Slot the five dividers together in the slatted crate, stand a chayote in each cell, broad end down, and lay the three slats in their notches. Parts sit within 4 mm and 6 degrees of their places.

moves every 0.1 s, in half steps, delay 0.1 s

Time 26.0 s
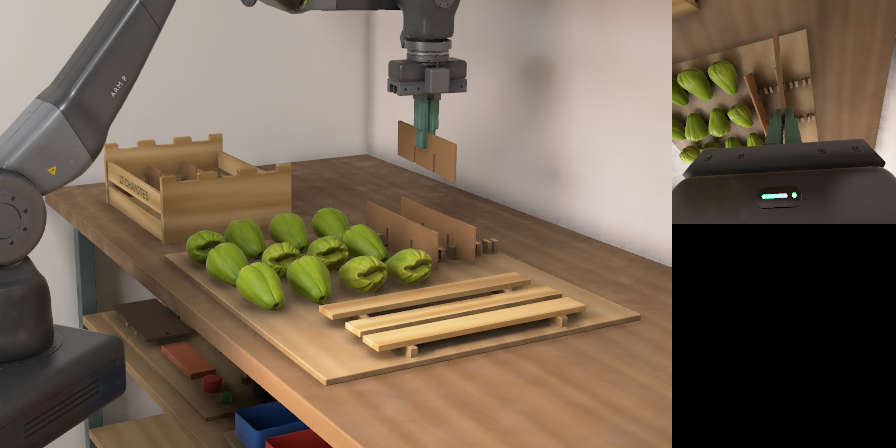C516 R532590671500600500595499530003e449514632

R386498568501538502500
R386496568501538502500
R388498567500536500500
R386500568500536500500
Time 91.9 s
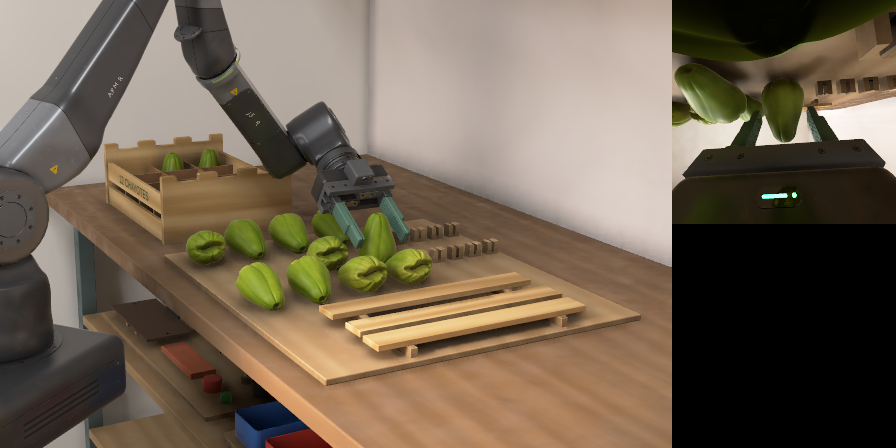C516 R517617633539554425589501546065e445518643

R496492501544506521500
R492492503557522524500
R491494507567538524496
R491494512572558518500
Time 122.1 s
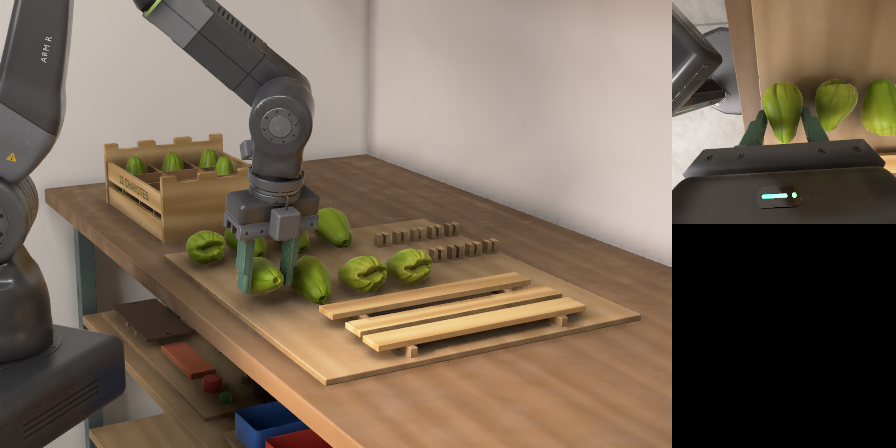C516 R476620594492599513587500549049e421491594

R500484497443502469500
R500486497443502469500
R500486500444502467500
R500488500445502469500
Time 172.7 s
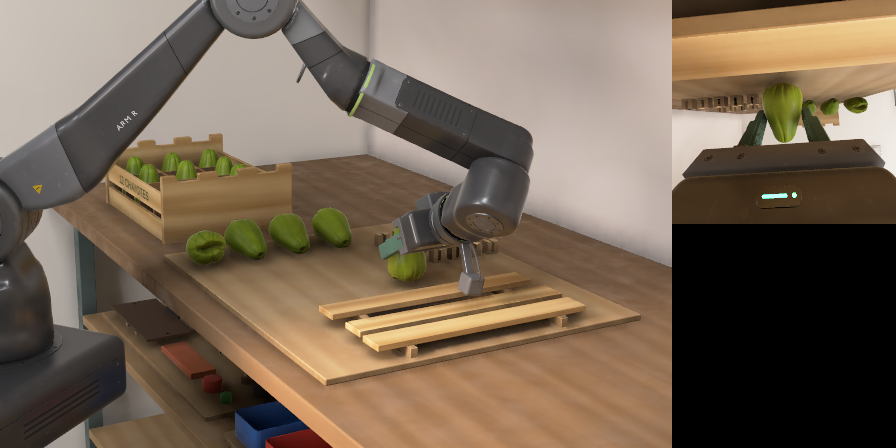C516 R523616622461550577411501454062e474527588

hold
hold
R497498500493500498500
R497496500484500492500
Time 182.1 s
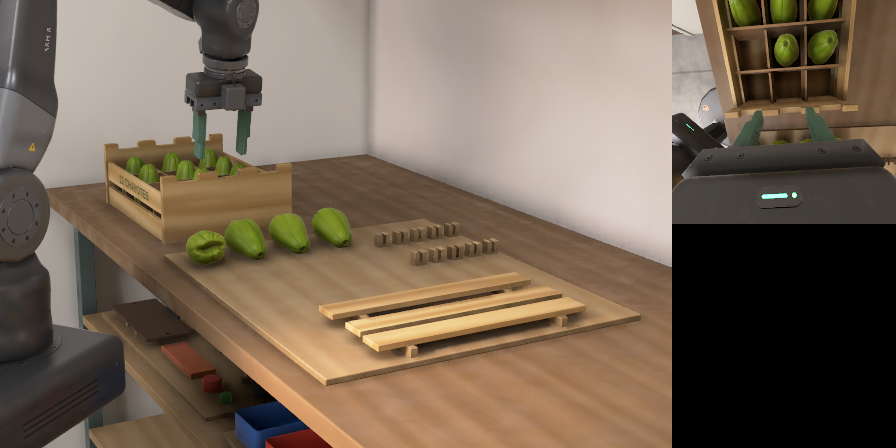C516 R457597682491598516587500548061e406491616

R543506386511498507500
R544508387511498507500
R540520395511496507500
R534532410512496506500
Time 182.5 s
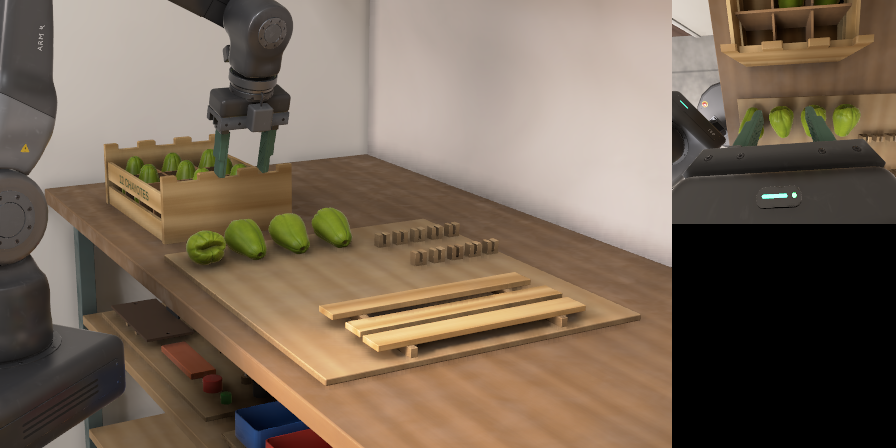C516 R466599657486596525587500550061e408489606

R521540443509498505500
R510536474506500505500
R502522493
hold
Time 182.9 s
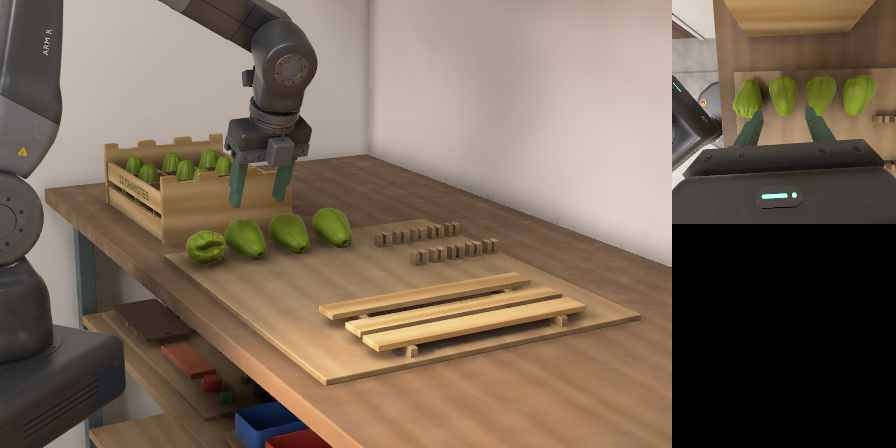C516 R472606644481593533586500551061e415490604

hold
hold
hold
hold
R497500502
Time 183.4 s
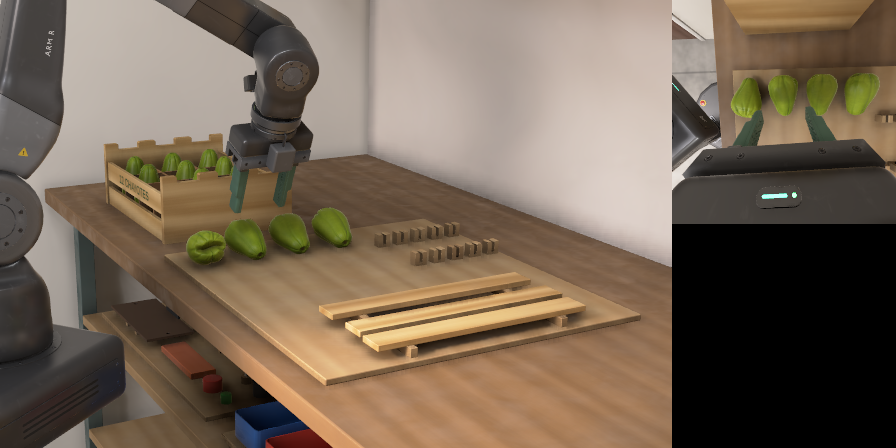C516 R472607644481593533586500551061e416491605

hold
hold
hold
R493520508508500504503
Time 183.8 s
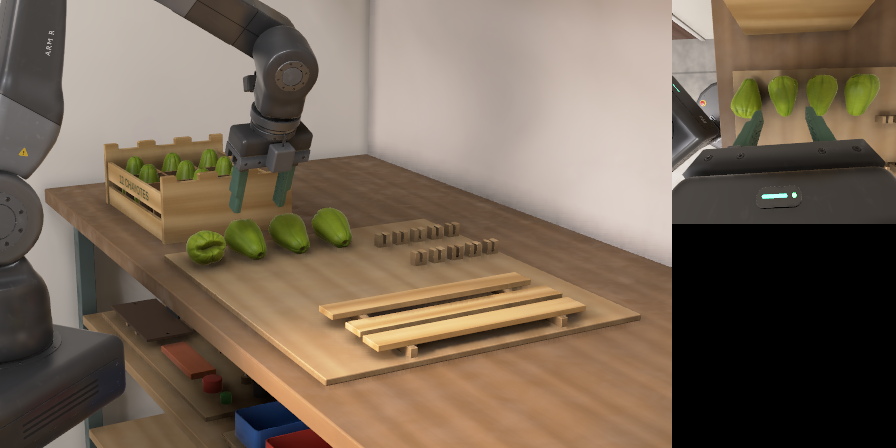C516 R471607644481593533586500551061e416491605

R489540516515500509500
R489550516519502511500
R489550516519502511500
R488548517519502511500
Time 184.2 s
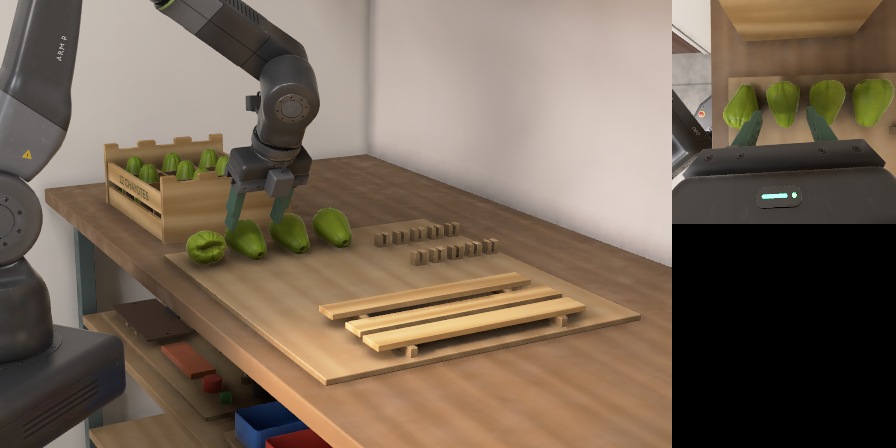C516 R470616647475587542586500551064e423493607

R491546517517502509500
R491534512512502506500
R493520508508502504496
hold
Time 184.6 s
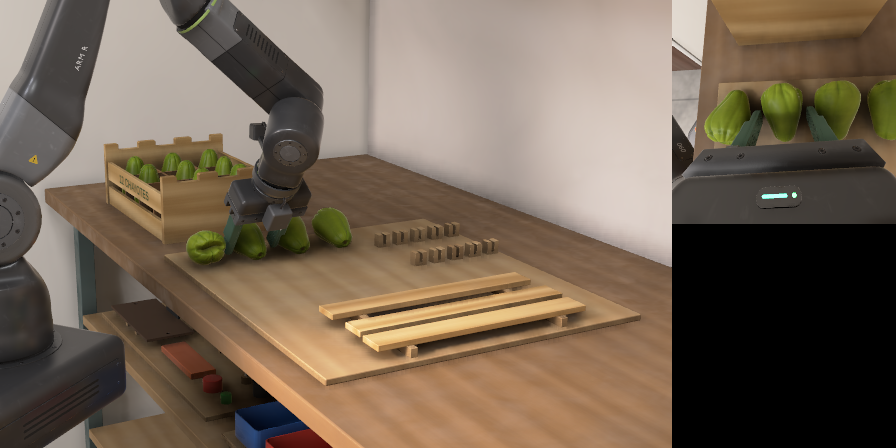C516 R468624650471581551587500550064e434498610

hold
hold
R497500500500500500496
hold
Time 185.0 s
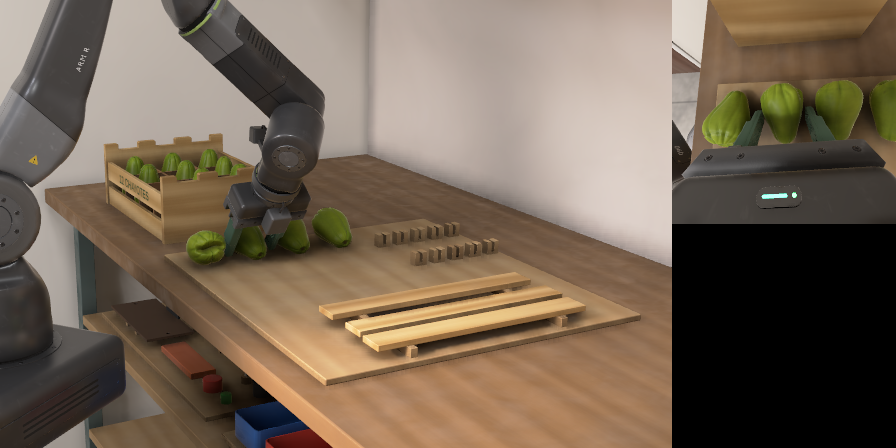C516 R468625651470580553587500549056e436499610

R499500498500500500496
hold
R497498500500498500496
hold
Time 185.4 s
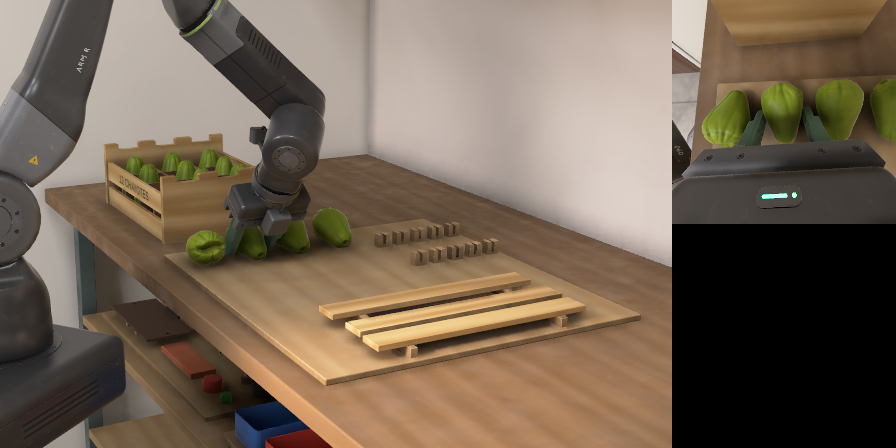C516 R468625651470580553587500549052e436499610

R498498501499500498496
R500496500495500496505
R499492498489500493500
R499486496480500488500
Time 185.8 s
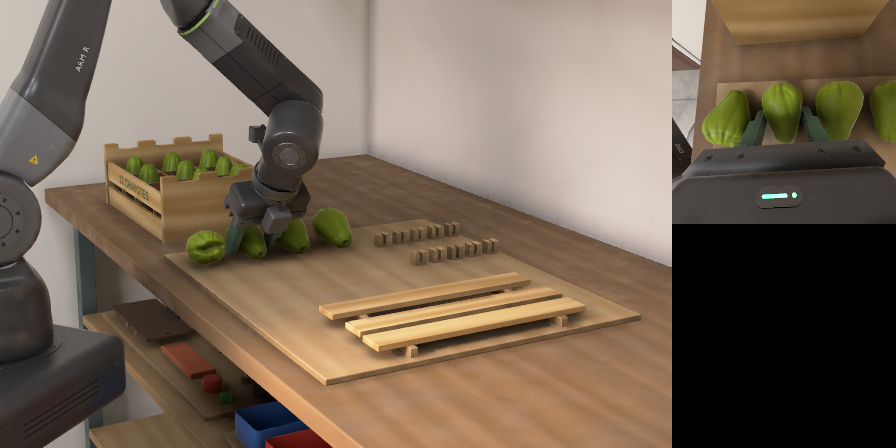C516 R468625651471582550587500550050e435498611

R499484493469500483505
R505482484460500478500
R510482474454502473500
R519484462449502471500
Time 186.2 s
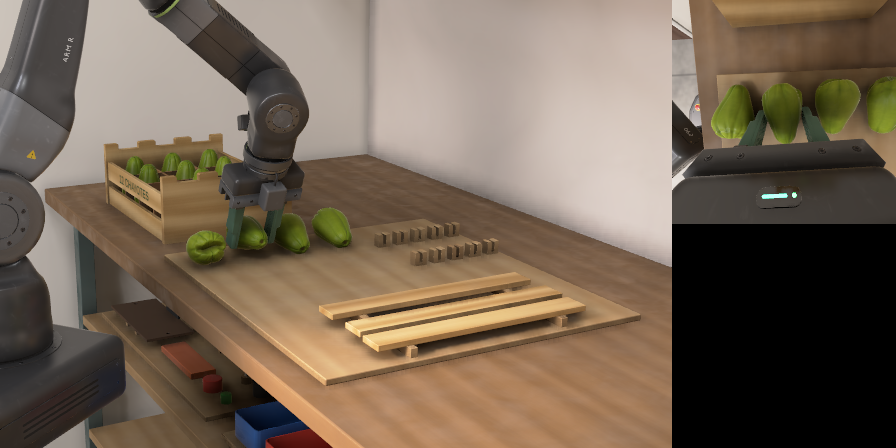C516 R469622648483594528587501550050e424494612

R525486450449502471500
R531486438449502471500
R534486430449502471500
R536488429447502471500
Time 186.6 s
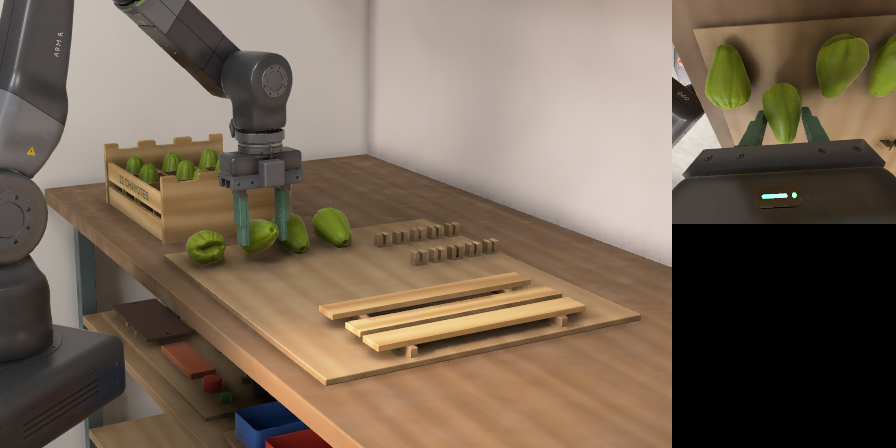C516 R475618637504600492588500548050e416492613

R536488429447502471500
R531488435448502472500
R525488445448502472500
R520492457448502472500
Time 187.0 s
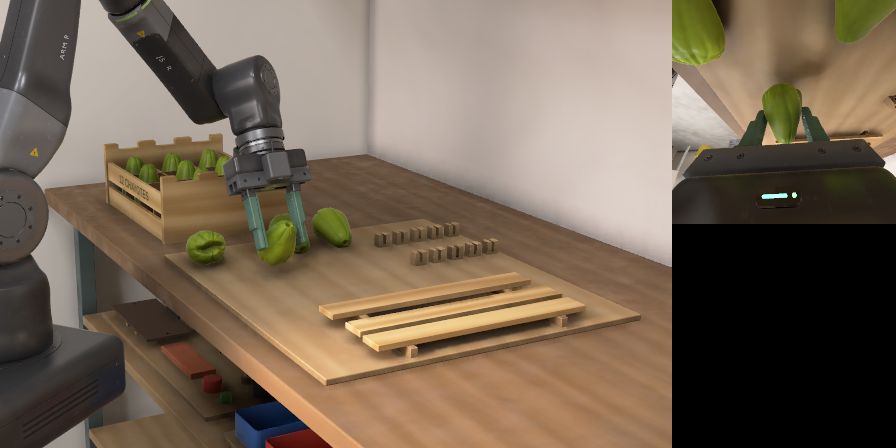C516 R482616623523587456588500547050e418494618

R512496470448502472500
R505502484453500476500
R502506493462500481500
R500506497475500487500
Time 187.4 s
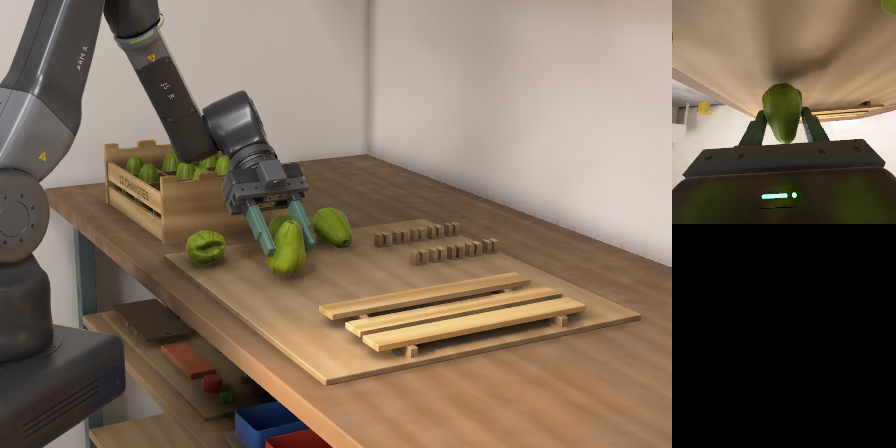C516 R485616618537560429589500546050e426501630

R499504498484500492515
hold
hold
hold
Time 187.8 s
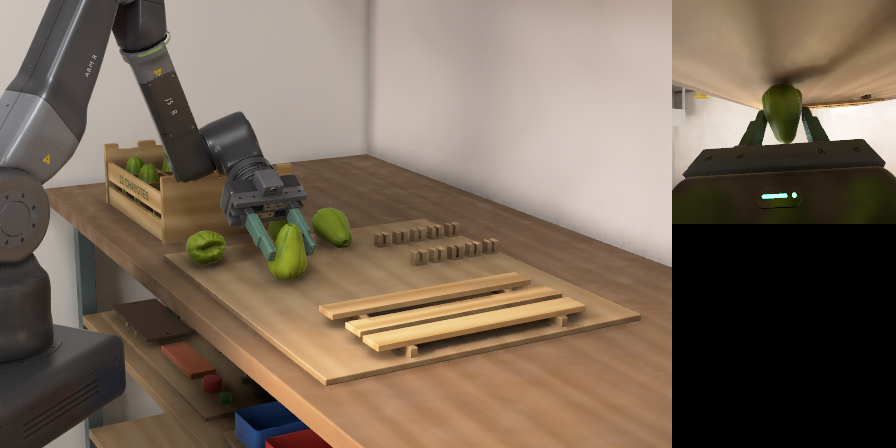C516 R485617618540551423589500546050e429506638

hold
hold
hold
R497496500507500502500
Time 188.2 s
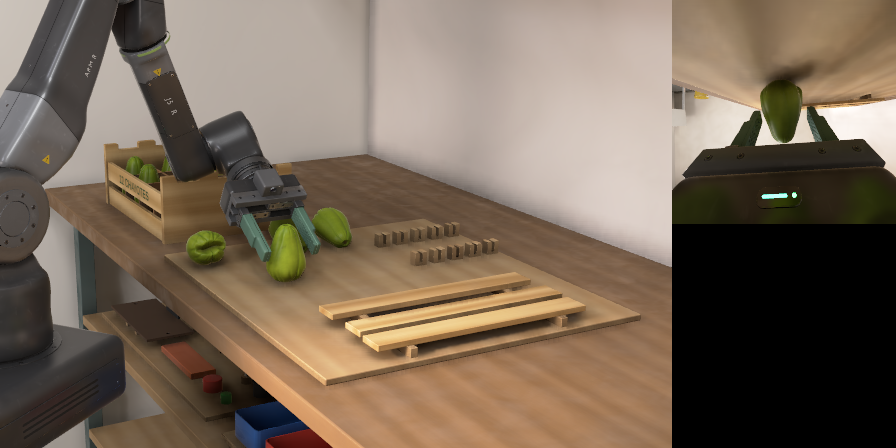C516 R485617617540551424589500546065e429506638

R497496500516500508500
R497494500529502515500
R496494501543506522500
R492494503557520524500
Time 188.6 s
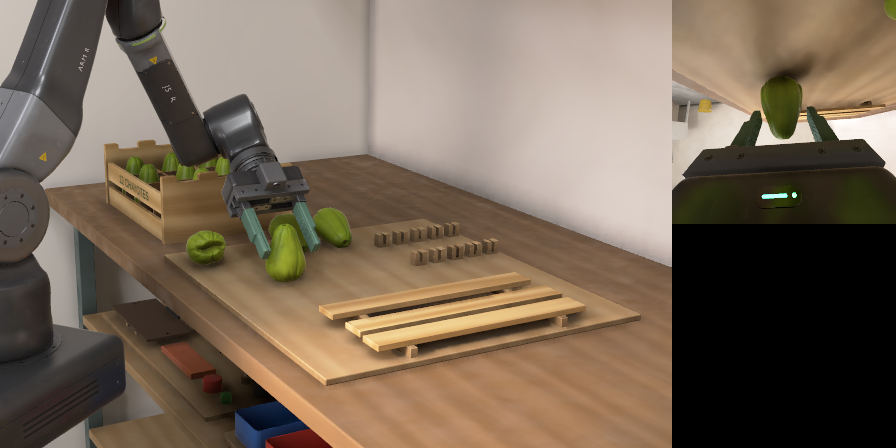C516 R485616618534565432589500545065e426502632

R492494506567538524496
R493494511572560518500
R493494513571578510500
R493494513564586501500
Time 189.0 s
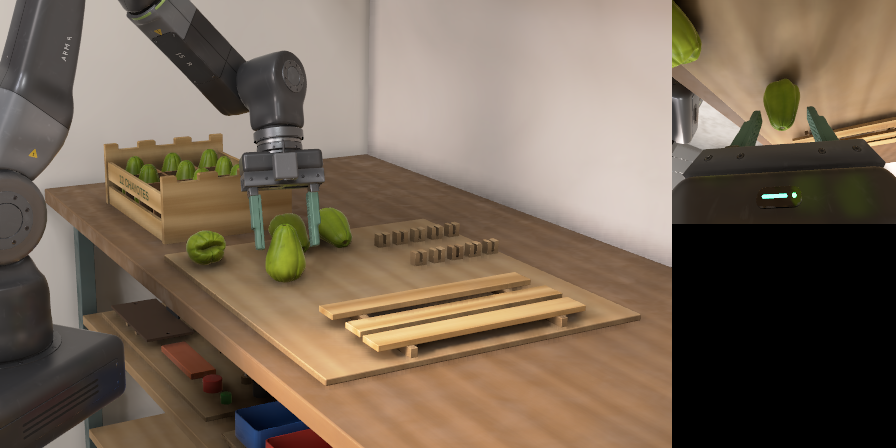C516 R483615619505594467599498512065e421494615

R496496511551590494500
R498498507531594491496
R498500504515592493500
R497500502508584497496
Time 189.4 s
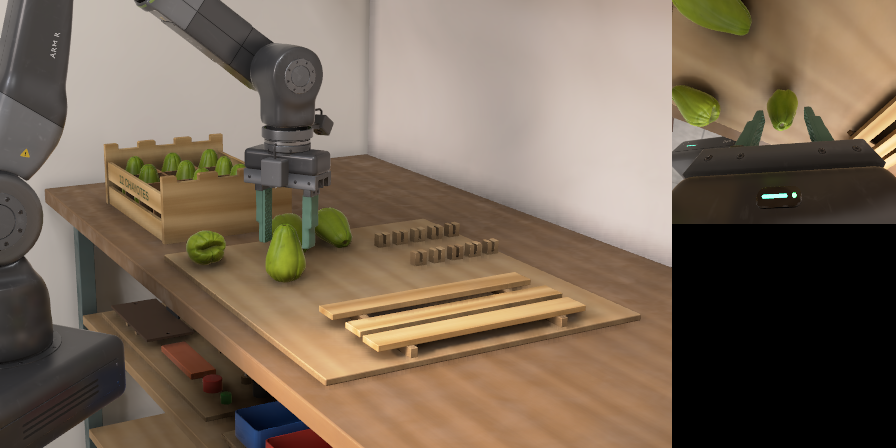C516 R483614621500600498584499446057e419492606

R497502500502574499500
R497504500500552500495
R497504500500532500500
R499500498500516500500
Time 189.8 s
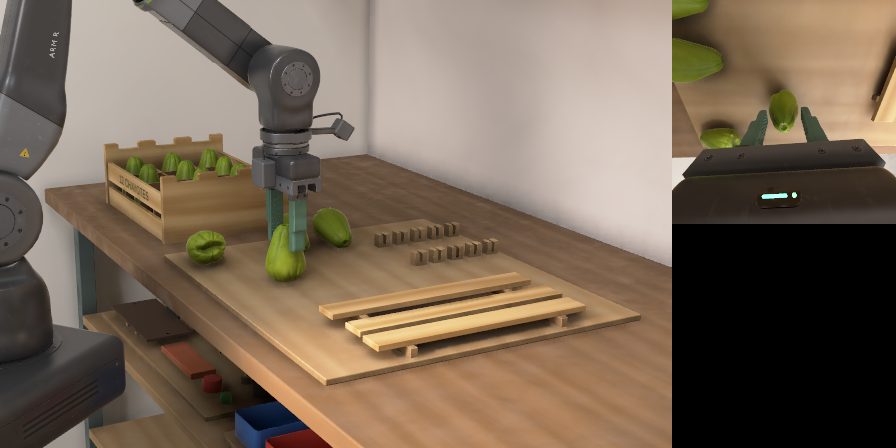C516 R483615621500600500550500413048e418491605

hold
hold
hold
R497500500500500500496
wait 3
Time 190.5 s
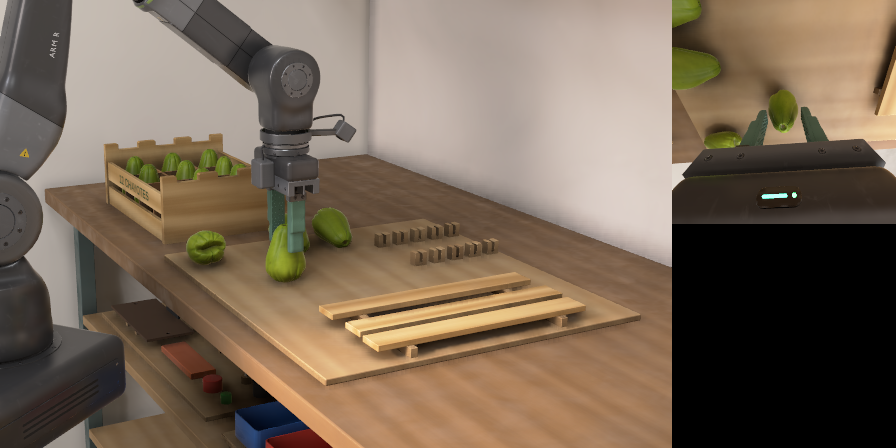C516 R483615621500600500546500411048e419491605

R498498501500500500496
hold
R500500500500500500496
hold
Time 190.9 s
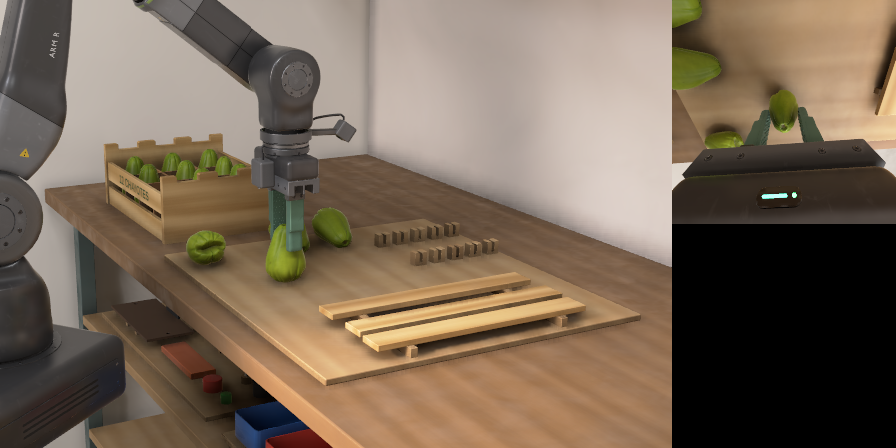C516 R483615621500600500546500411040e419491605

R499500498500500500496
hold
R497484500499500498496
R497456500499500498505
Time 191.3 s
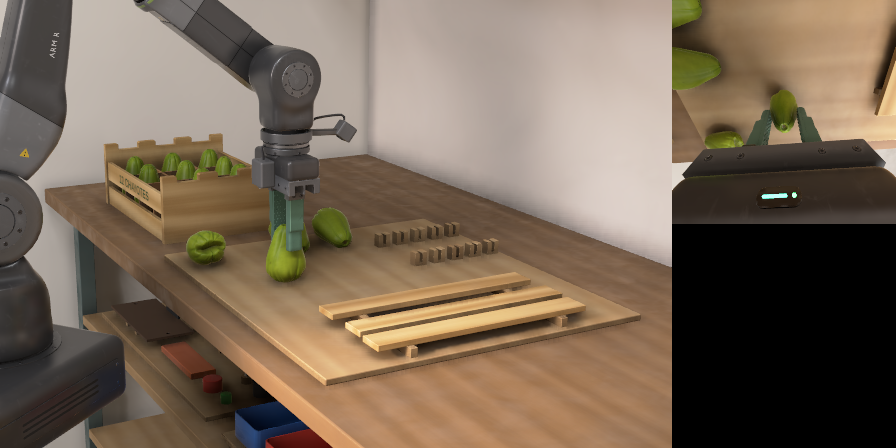C516 R483615621500600500546500411036e419491605

R497424502500490500500
R495396506500476500500
R483390523500460500500
R467406549500448500500
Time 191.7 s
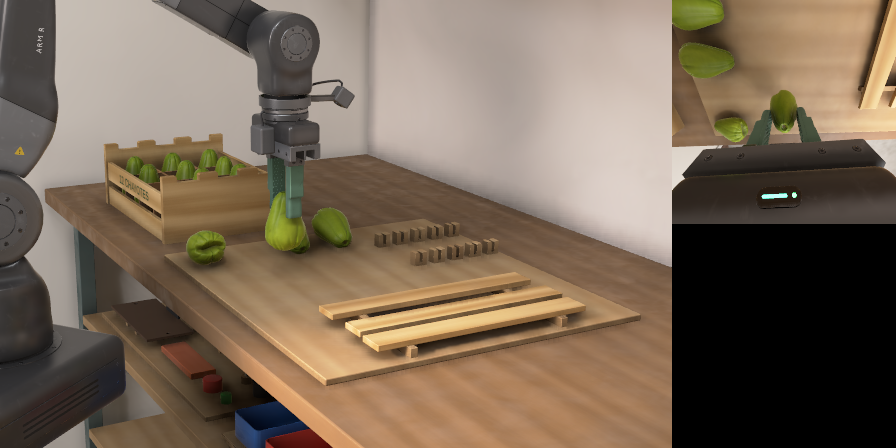C516 R482600622500600500553500415036e409489601

R451438574500442500500
R437470595501442502500
R430492605501444502500
R428500609501446502500
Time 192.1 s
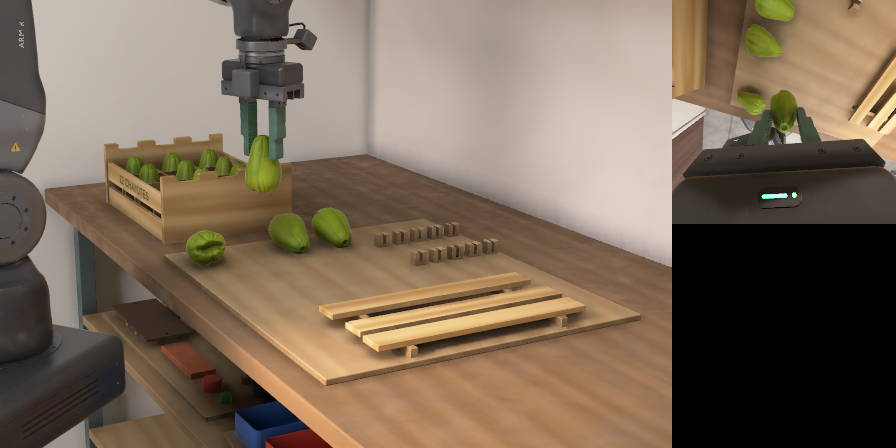C516 R473586636501600500582499443036e399487597

R427502608501448502500
R427502608501448502500
R428502609500448500500
R428502609500448500500
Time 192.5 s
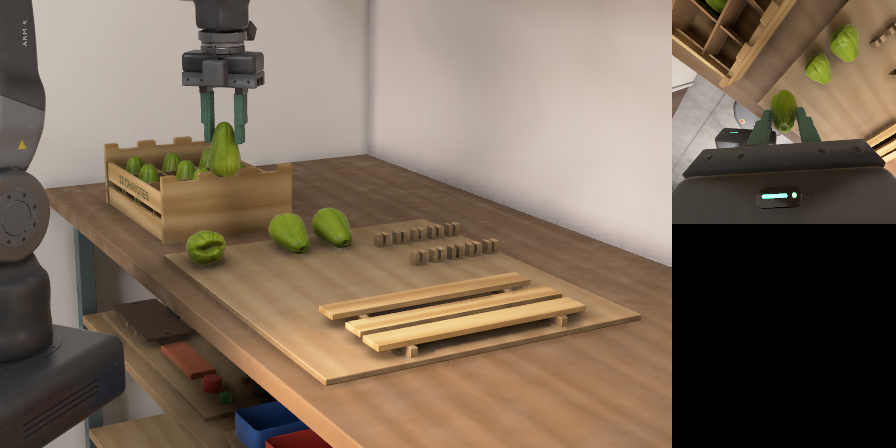C516 R458586659500600500598500479036e398487601

R427502608501448502500
R427504608501448502500
R430504605501448502500
R435502599501452502500
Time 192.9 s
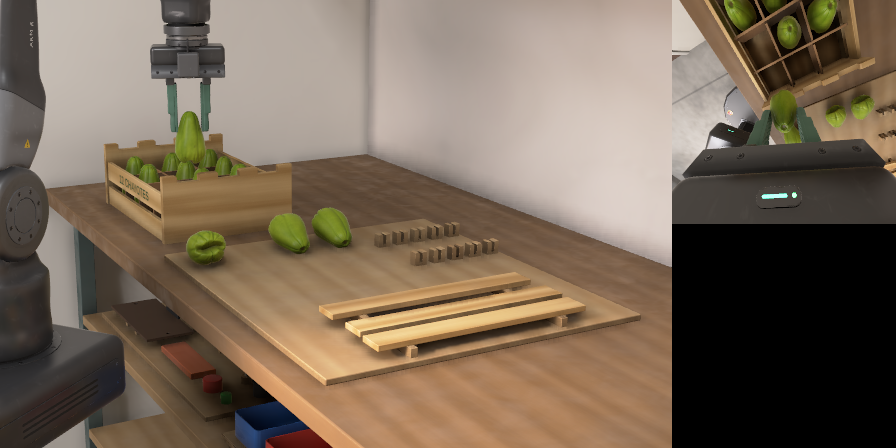C516 R442586682501600499598500518036e398489611

R447502579503462500500
R465502553503474500500
R481500528501486502500
R493500511
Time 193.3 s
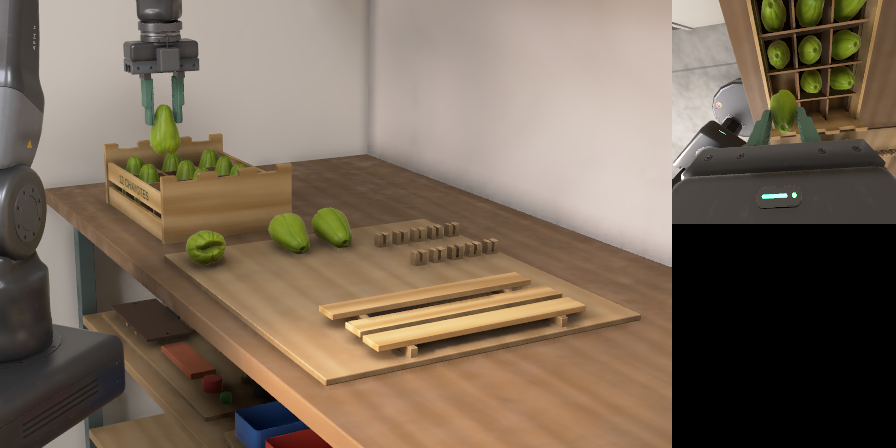C516 R431587699501600500589499545036e397491621

hold
R499498498
hold
hold
hold
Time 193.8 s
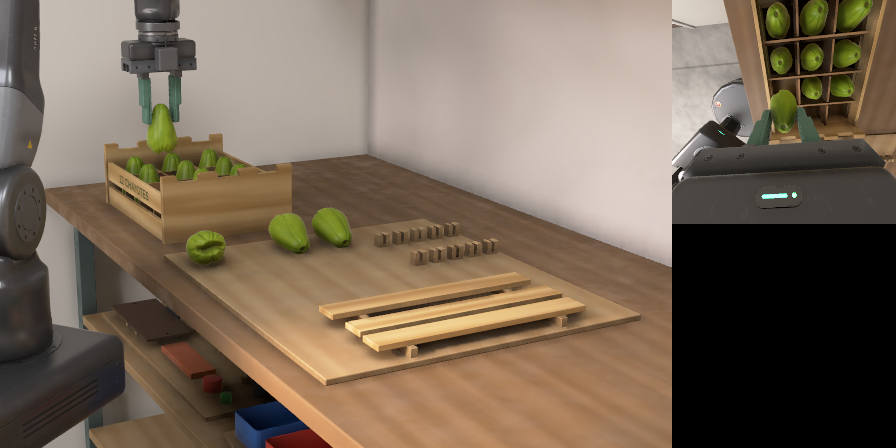C516 R430587701500600500588500547036e397492623

R500500497
hold
R500498497
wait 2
R500524497
R499552498
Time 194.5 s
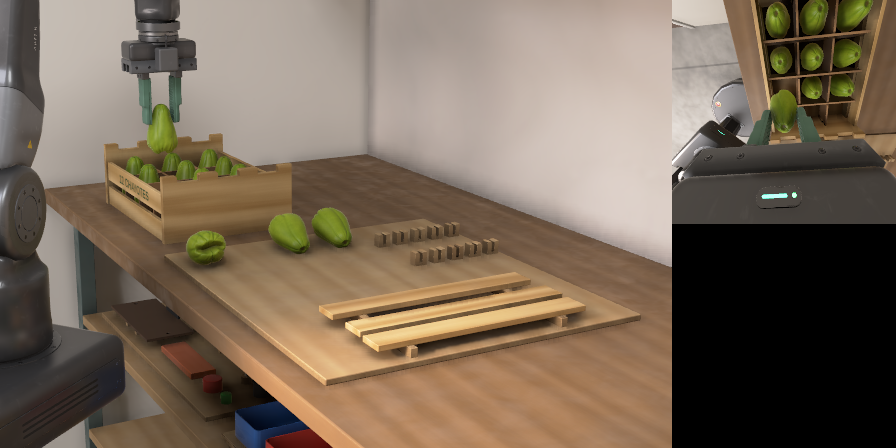C516 R430587701500600500588500547036e397492623

R500564500
R500564500
R499562498
R498560497
